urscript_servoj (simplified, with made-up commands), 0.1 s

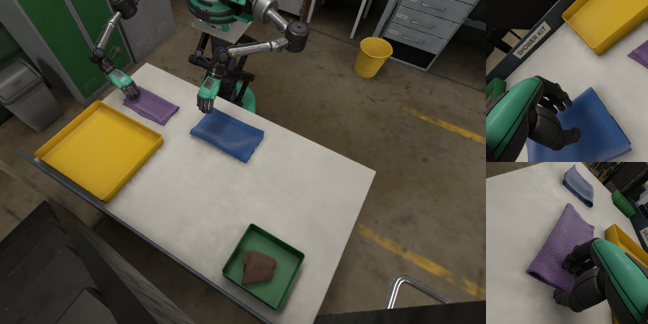R joints 70 37 -67 64 110 -69 -75, 572 -137 18, 0 13 -99, 2 99 13, 35, tips 16 22 124, 21 72 125, 4 72 125, -13 72 122, -28 74 109. L joints 79 75 -71 117 61 -65 44, 518 291 139, -1 1 -100, -100 2 1, 37, tips 15 -21 125, 21 -72 125, 4 -73 125, -13 -73 122, -28 -75 109. Torso joints 230. Base. Camera 1132 835 1044, -43 -25 -86, -52 85 1
right: servoj([1.2219, 0.6389, -1.1737, 1.1208, 1.9263, -1.2023, -1.3117])
right: rq_move(161)
right: set_thumb([0.016, 0.022, 0.124])
right: set_index([0.021, 0.072, 0.125])
right: set_middle([0.004, 0.072, 0.125])
right: set_ring([-0.013, 0.072, 0.122])
right: set_little([-0.028, 0.074, 0.109])
left: servoj([1.3737, 1.3166, -1.2341, 2.0380, 1.0692, -1.1394, 0.7725])
left: rq_move(158)
left: set_thumb([0.015, -0.021, 0.125])
left: set_index([0.021, -0.072, 0.125])
left: set_middle([0.004, -0.073, 0.125])
left: set_ring([-0.013, -0.073, 0.122])
left: set_little([-0.028, -0.075, 0.109])
set_torso([0.230])
set_base([0.000, 0.000, 0.0000])

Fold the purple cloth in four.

right: servoj([1.2041, 0.6347, -1.1615, 1.1134, 1.9434, -1.1948, -1.3322])
right: rq_move(192)
right: set_thumb([0.016, 0.033, 0.122])
right: set_index([0.021, 0.065, 0.124])
right: set_middle([0.004, 0.070, 0.124])
right: set_ring([-0.013, 0.067, 0.122])
right: set_little([-0.028, 0.069, 0.109])
left: servoj([1.3749, 1.3148, -1.2334, 2.0355, 1.0706, -1.1405, 0.7710])
left: rq_move(157)
left: set_thumb([0.015, -0.021, 0.124])
left: set_index([0.021, -0.073, 0.125])
left: set_middle([0.004, -0.072, 0.125])
set_base([0.000, 0.000, 0.0001])
